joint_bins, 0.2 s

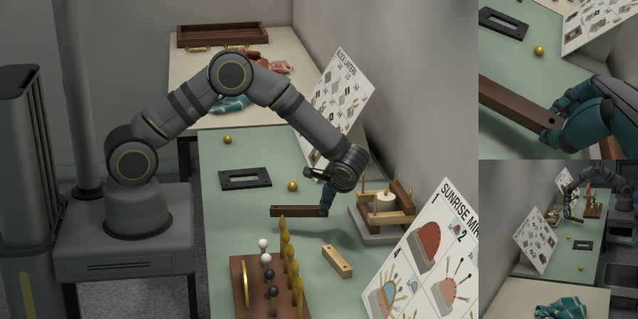R joints -10 47 -15 90 59 66 -102, 482 109 65, -29 10 -95, 33 94 0, 17, tips 12 24 104, 18 53 106, 3 54 105. Torso joints 557. Base. Camera 205 -1264 836, 5 91 -42, 100 -7 -3

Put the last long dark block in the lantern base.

127 113 124 130 126 132 145 5 128 128 128 128 128 128 128 128 128 128 128 128 128
